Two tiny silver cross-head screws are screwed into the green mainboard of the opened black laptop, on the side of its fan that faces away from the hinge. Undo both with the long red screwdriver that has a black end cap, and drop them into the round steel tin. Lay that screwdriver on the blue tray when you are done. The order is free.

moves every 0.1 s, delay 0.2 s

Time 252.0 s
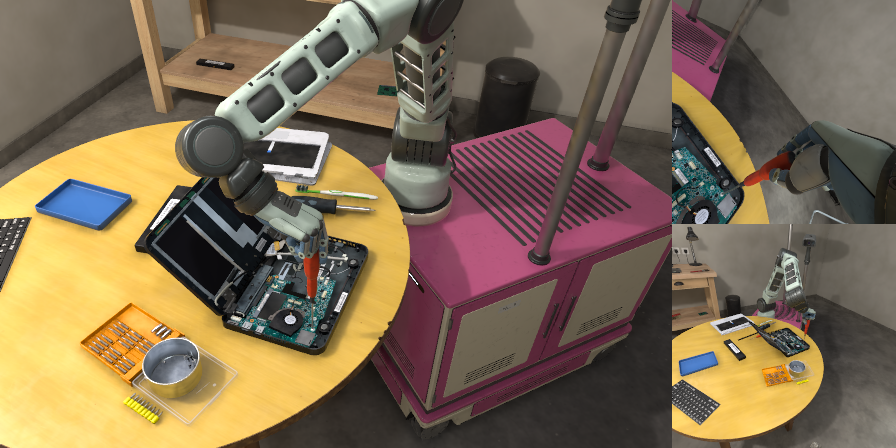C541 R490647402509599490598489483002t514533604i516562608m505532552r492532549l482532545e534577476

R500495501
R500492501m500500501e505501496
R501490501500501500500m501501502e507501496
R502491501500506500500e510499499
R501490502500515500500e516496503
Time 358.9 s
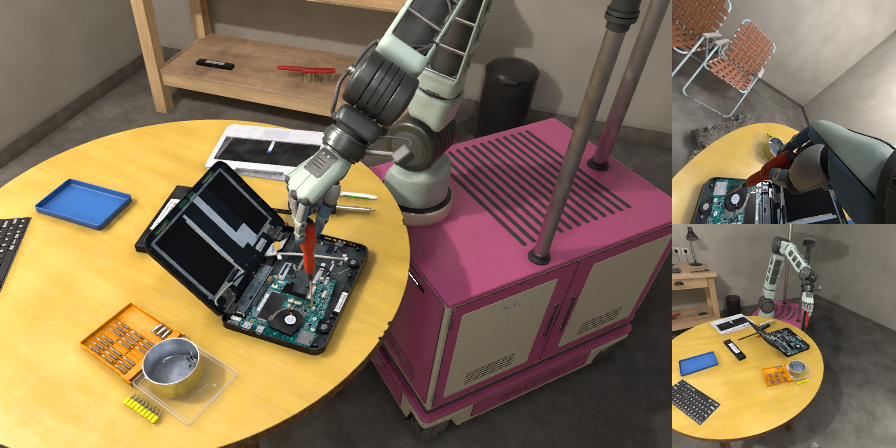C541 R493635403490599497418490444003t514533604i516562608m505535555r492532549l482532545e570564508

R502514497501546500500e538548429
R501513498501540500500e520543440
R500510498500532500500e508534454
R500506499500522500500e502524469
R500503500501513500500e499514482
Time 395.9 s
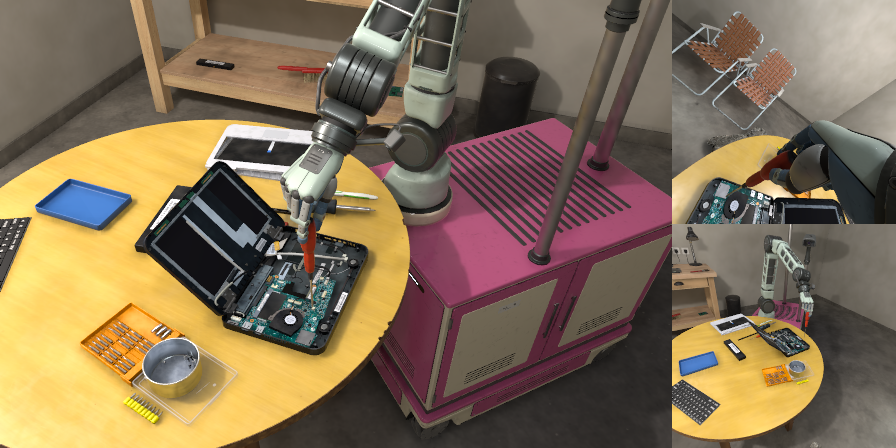C541 R493634404491599492436488424006t514533604i516562608m505542554r492532549l482532545e555561520

R502511496500543500500e567534432
R502512496500542500500e555541431
R501512496500540500500e539542435
R501510497501534500500e523537446
R500508497501527500500e512530459
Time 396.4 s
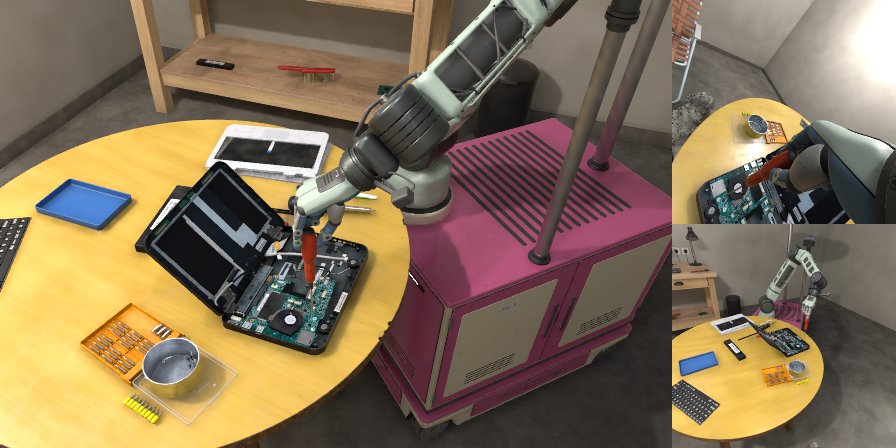C541 R493640403488599501401488490006t514533604i516562608m505542554r492532549l482532545e589575489

R500505499500518500500e505519474
R500502500500509500500
R500500501500504500500
hold
R501499501
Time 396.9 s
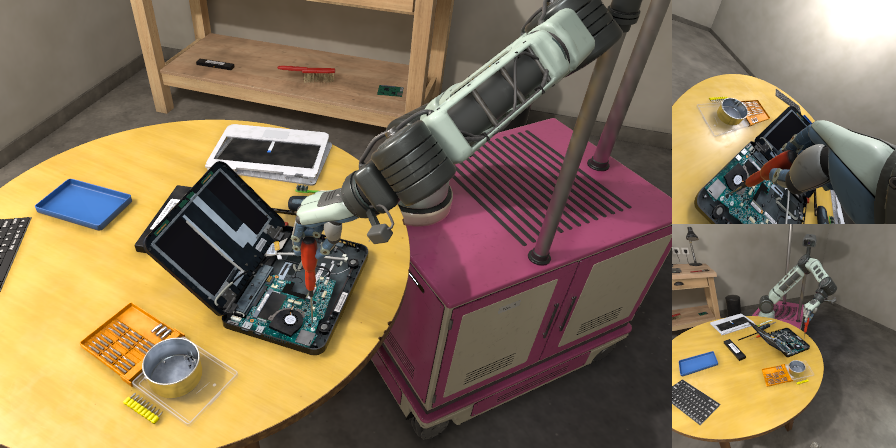C541 R493643401489599506404488527006t514533604i516562608m505542554r492532549l482532545e596588470

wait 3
R500500501
R500501502
R500503502
R500503502
R501503501
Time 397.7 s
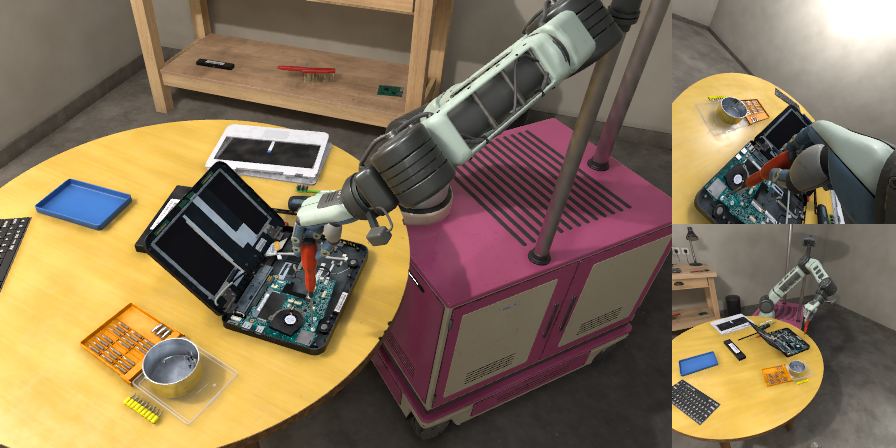C541 R494644402489599506405488527006t514533604i516562608m505542554r492532549l482532545e596589470

R501502501
hold
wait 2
R500499500
hold
R501499500
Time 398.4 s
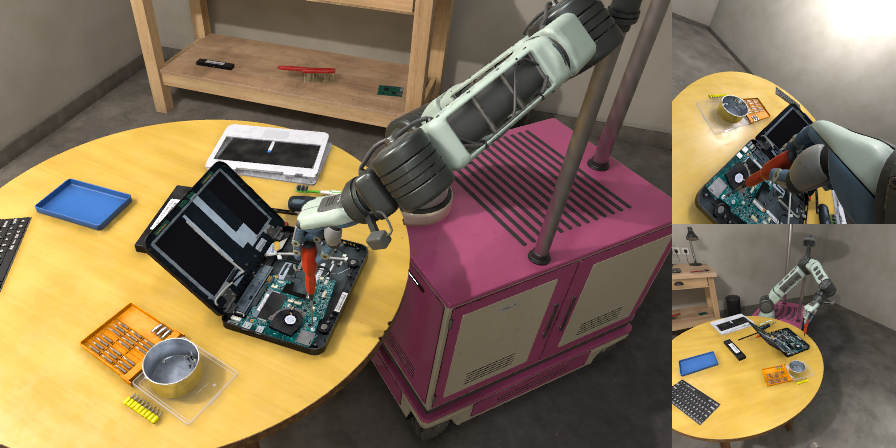C541 R494646402489599506405488527006t514533604i516562608m505542554r492532549l482532545e597589469

hold
R501500501
hold
hold
hold
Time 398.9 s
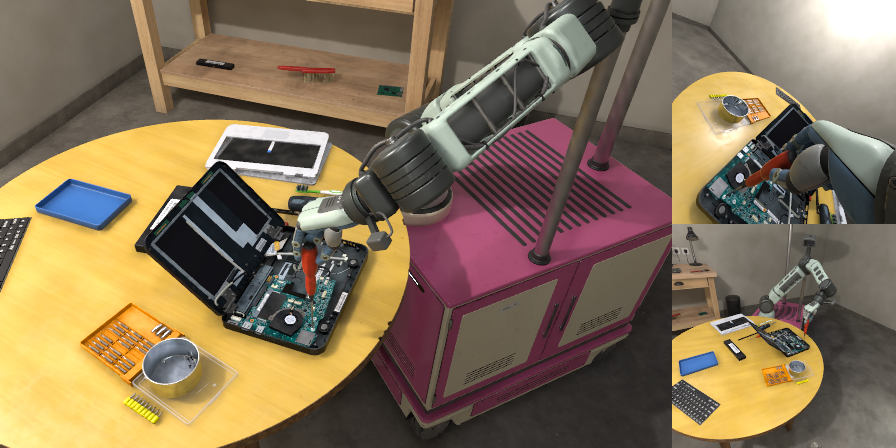C541 R494646402489599506405488527006t514533604i516562608m505542554r492532549l482532545e597590469

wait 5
R500498501
hold
R500498501
hold
hold
hold
R501500501
R501501501
hold
R500500501
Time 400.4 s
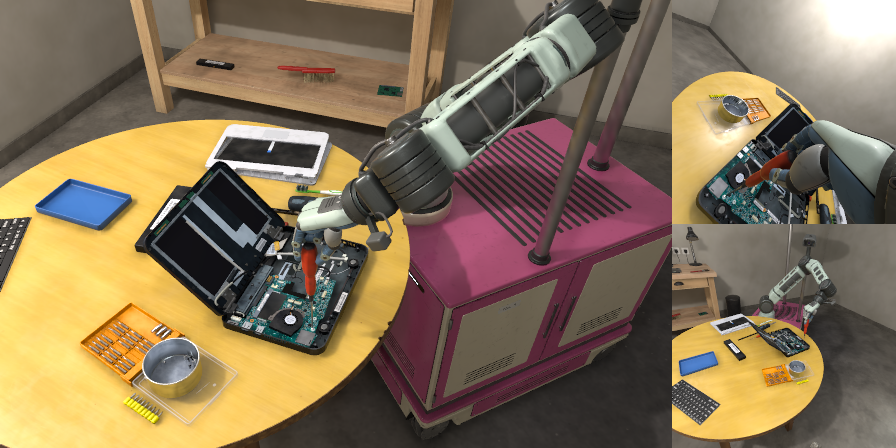C541 R494646402489599506405488527006t514533604i516562608m505542554r492532549l482532545e597590469

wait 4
R501501501
R501501501500499500500
R501500501500497500500
R500500502500494500500
R500500502500489500500
R501501503500485500500
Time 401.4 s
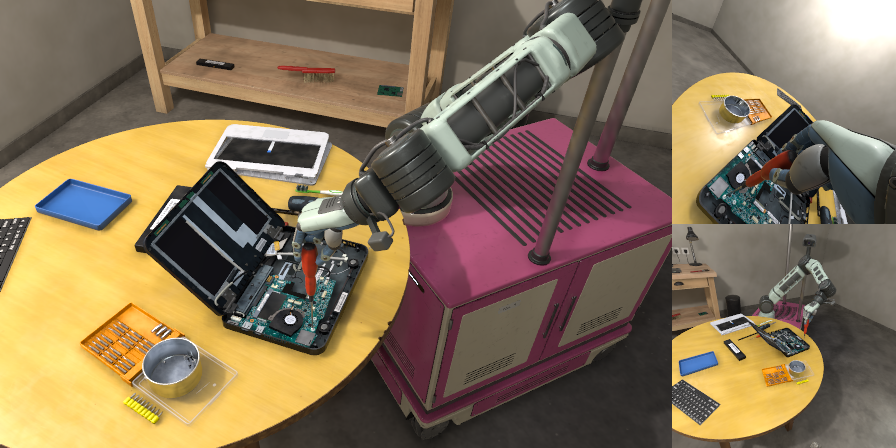C541 R494646402489599506404488524006t514533604i516563608m505542554r492532549l482532545e597589470

R501500503500483500500
R501500503500482500500
R500500503500481500500
R501500503500481500500
R501501503500481500500
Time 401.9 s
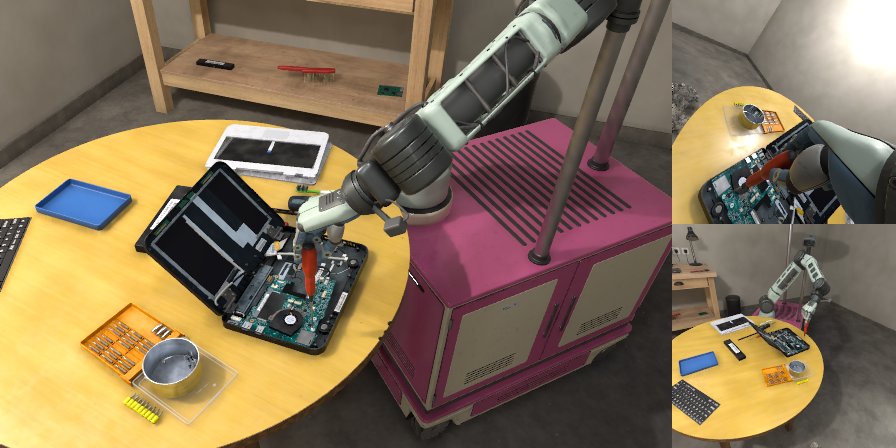C541 R494646402488599503401488496006t514533604i516563608m505542554r492532549l482532545e595582479

R500500503500481500500
R500500503499481500500
R500500503499481500500
R500500503500481500500
R500500503500481500500
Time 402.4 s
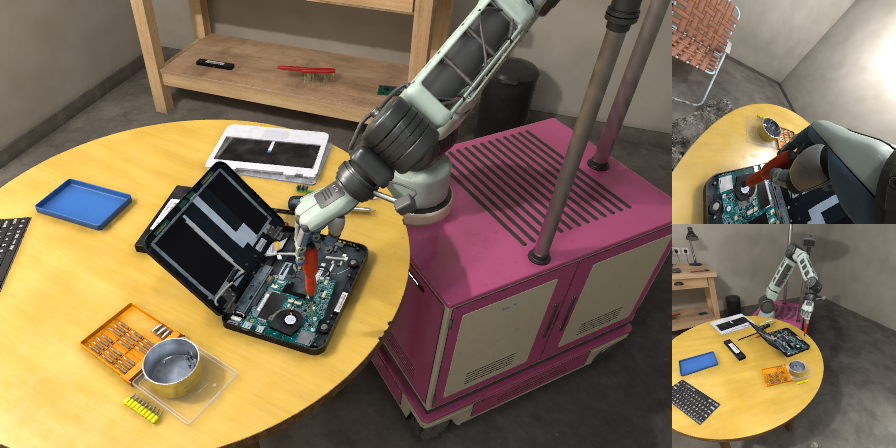C541 R493646403487599498408487462006t514533604i516563608m505542554r492532549l482532545e586572493

R499500503500481499500
R498500503500481499500
R499501502500482500500
R500501502500482500500
R499500502500481500500
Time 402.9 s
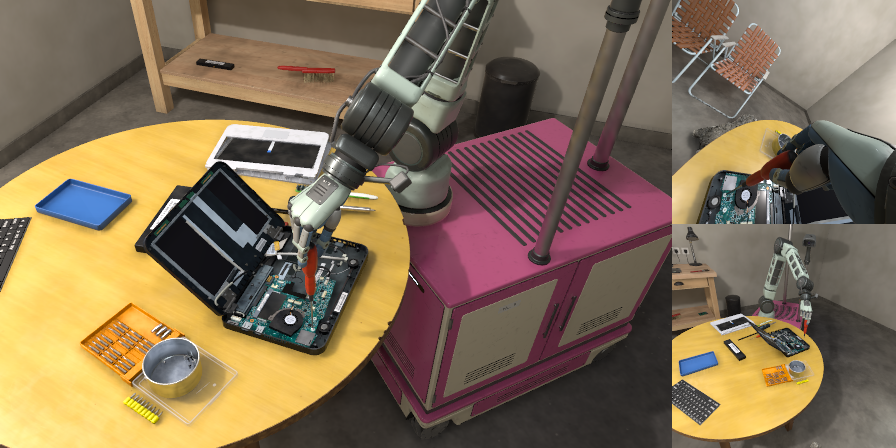C541 R493646404489599494425488435006t514533604i516563608m505542554r492532549l482532545e568564508

R498500502500481500500
R499500502500481500500
R499501502500481500500
R499501502500481499500
R499501502500481499500
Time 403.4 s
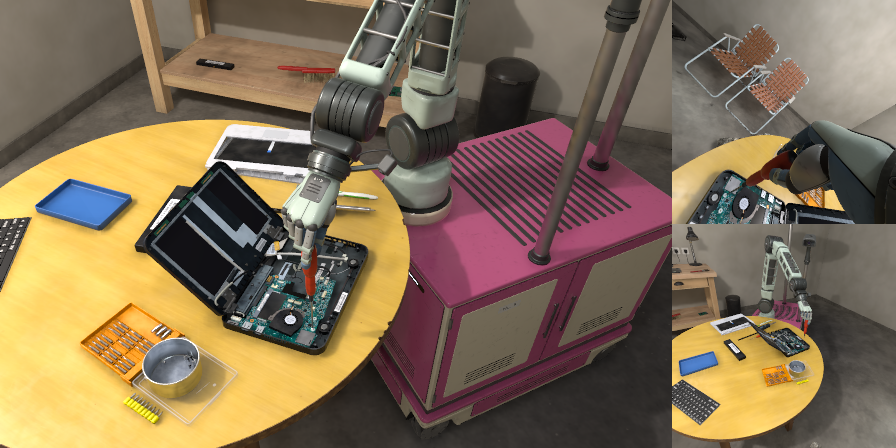C541 R492647404492599490455488411006t514533604i516563608m505542554r492532549l482532545e552561517

R499501501500481500500
R499500500500481500500
R499501500500481500500
R498501500500481499500
R498501500500481499500
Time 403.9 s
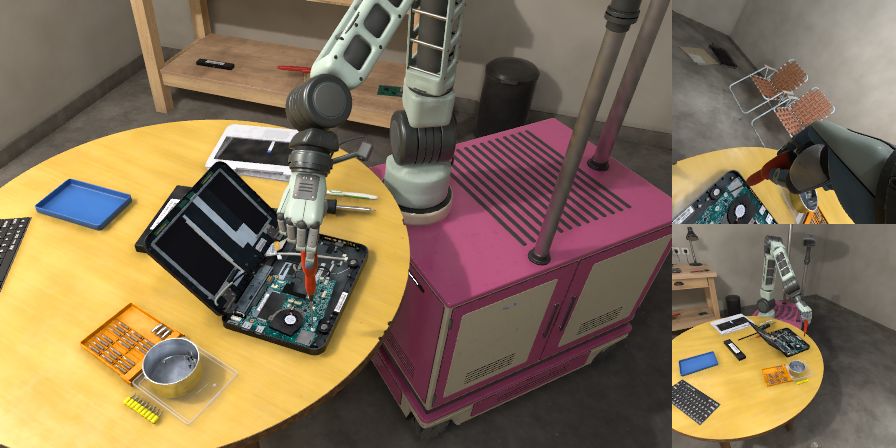C541 R491647405496599488488488401006t514533604i516563608m505542554r492532549l482532545e548561516

R498501499500481500500
R499501499500481500500
R499501499500481500500
R499501500500481500500
R499501499501481500500
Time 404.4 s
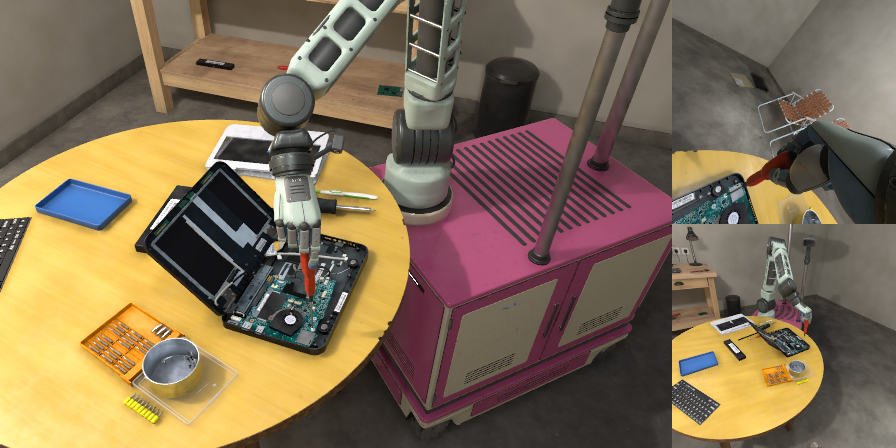C541 R491647404500599487523487404006t514533604i516563608m505542554r492532549l482532545e547563507

R499501499501481499500
R499501499500481499500
R499501499500480500500
R499501499500480500500
R499501499501481500500
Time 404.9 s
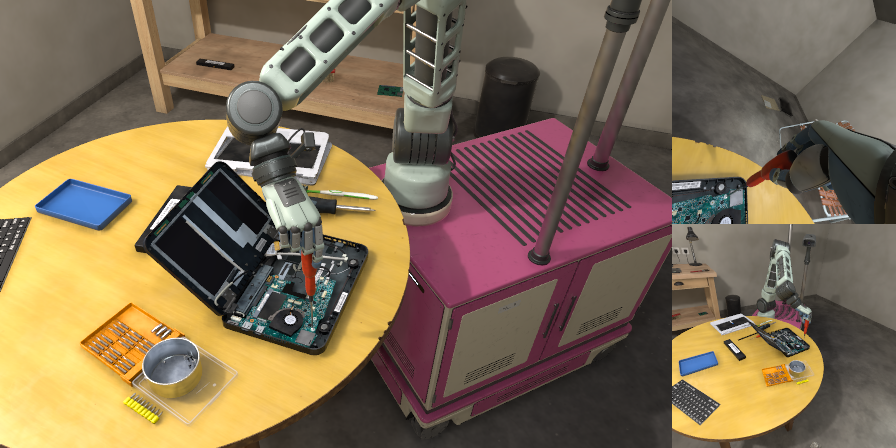C541 R490647404505599487555487417006t514533604i516563608m505542554r492532549l482532545e544566497

R499501499501481500500
R499501498500481500500
R499501498500483500500
R500501498501484500500
R500501499501487499500
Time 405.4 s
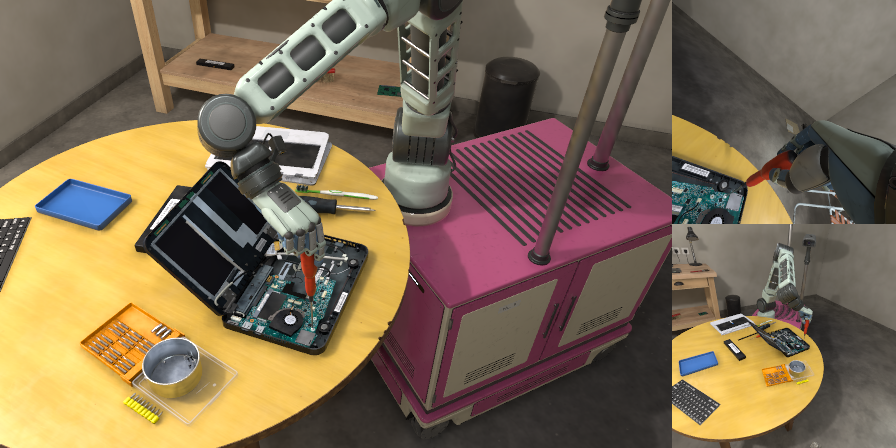C541 R489646403508599490580487441006t514533604i516563608m505542554r492532549l482532545e539571485

R500501500500491499500
R500501500500495500500
hold
hold
hold
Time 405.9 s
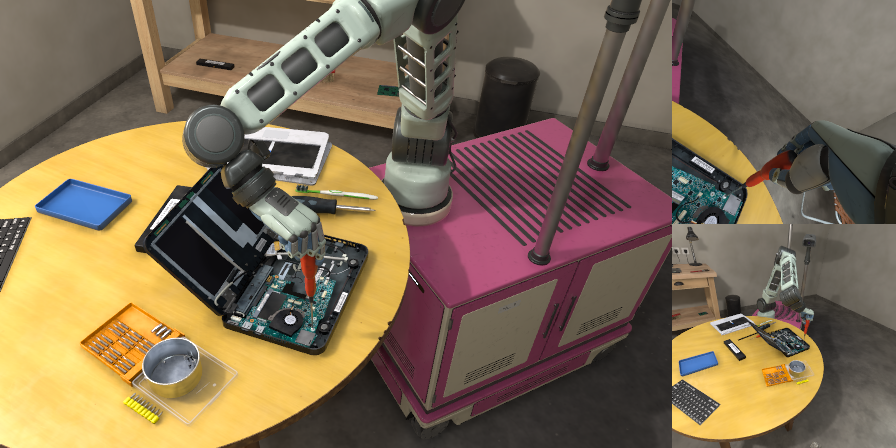C541 R489646402510599492589487456006t514533604i516563608m505542554r492532549l482532545e536575479

R501498501
R501495501
R501492501e505501497
R500490501e507502495
R501493500e506502495
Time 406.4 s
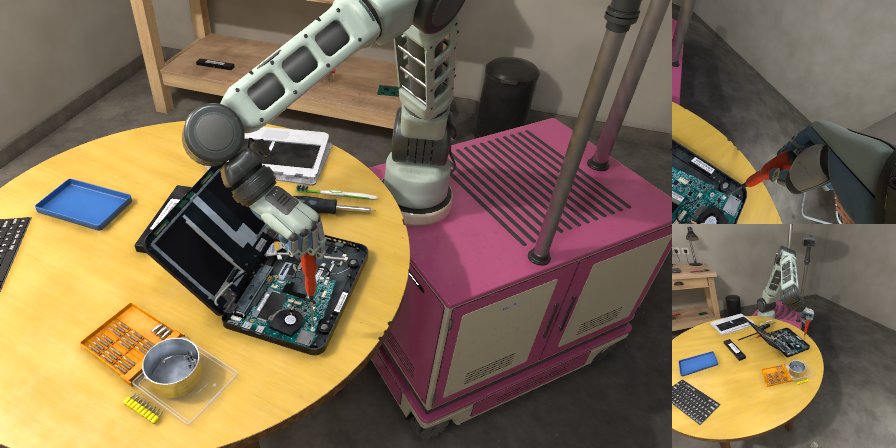C541 R489645402510599492589487456006t514533604i516562608m505542554r492532549l482532545e537574479

R501496500e504502496
Re505502496
R501498501
Re505502495
hold
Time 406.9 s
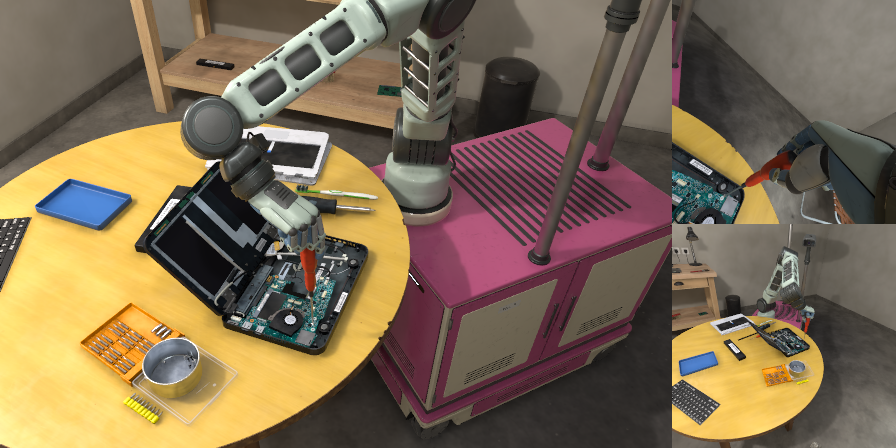C541 R489643402510599492589487456006t514533604i516562608m505542554r492532549l482532545e540575477

hold
hold
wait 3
R501492501e506502495
R500485500e509503492
R496479497501502501500
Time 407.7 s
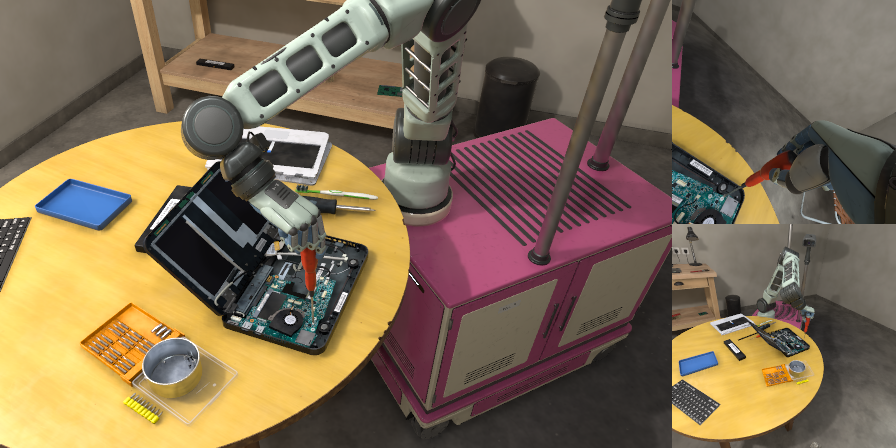C541 R489643402510599492589487456006t514533604i516562608m505542554r492532549l482532545e541576476

R489477494501504502500
R477482487501508503500
R466491481502511504500
R461496477502513505500
R458498476502514505500
